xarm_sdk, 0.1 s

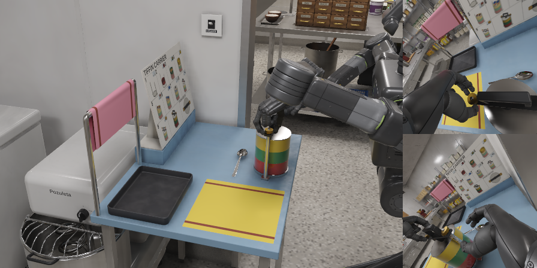R 363 -199 988, 13 97 -21, 99 -13 0, 40, tips 15 20 124, 24 75 125, 6 74 125, -10 41 66, -21 39 59. L 393 30 1016, -1 -1 -100, -92 -40 1, 30, tips 15 -24 124, 24 -69 126, 6 -69 126, -10 -42 64, -22 -40 57. Base. Camera 234 1314 1642, 26 -85 -45, -96 -29 0
right.set_servo_cartesian([363.3, -198.9, 987.5, -179.8, -78.0, 82.2])
right.set_gripper_position(352)
right.move_thumb(14.6, 19.7, 124.3)
right.move_index(24.1, 74.7, 125.4)
right.move_middle(6.4, 74.3, 125.1)
right.move_ring(-9.9, 40.6, 65.9)
right.move_little(-21.2, 39.3, 59.3)
left.set_servo_cartesian([392.8, 30.2, 1015.5, 179.4, -0.4, -66.6])
left.set_gripper_position(263)
left.move_thumb(14.6, -24.2, 124.2)
left.move_index(23.7, -68.9, 125.8)
left.move_middle(5.8, -68.8, 125.8)
left.move_ring(-10.0, -41.5, 64.0)
left.move_little(-21.8, -39.8, 57.5)
base.move(0.0, 0.0, 0.0)

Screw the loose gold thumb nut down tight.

right.set_servo_cartesian([363.3, -198.6, 987.8, -179.7, -78.0, 82.2])
right.set_gripper_position(355)
right.move_thumb(14.9, 20.0, 124.3)
right.move_index(24.0, 74.8, 125.4)
right.move_middle(6.4, 74.0, 125.1)
right.move_ring(-10.0, 40.6, 65.5)
right.move_little(-20.9, 39.4, 59.4)
left.set_servo_cartesian([392.5, 31.1, 1015.8, 179.8, 0.2, -50.9])
left.set_gripper_position(264)
left.move_thumb(14.7, -23.6, 124.3)
left.move_middle(5.8, -69.0, 125.8)
left.move_ring(-10.0, -41.5, 64.8)
left.move_little(-21.8, -39.8, 59.0)
